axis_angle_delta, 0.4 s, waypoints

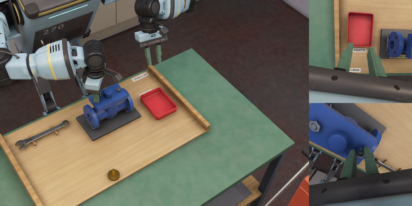R 532 -85 168, 1 0 -100, 73 -68 1, 16. L 519 174 209, 39 -6 -92, -17 -99 -1, 30. Base. Camera 1468 -558 1341, -52 41 -75, 57 82 5

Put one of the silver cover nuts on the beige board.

right position: -0.1 -0.1 0.2; rotation: 0.00 0.00 1.00 4.0; gripper: 0.0
left position: 0.0 0.0 0.0
base: 0.0 0.0 0.0
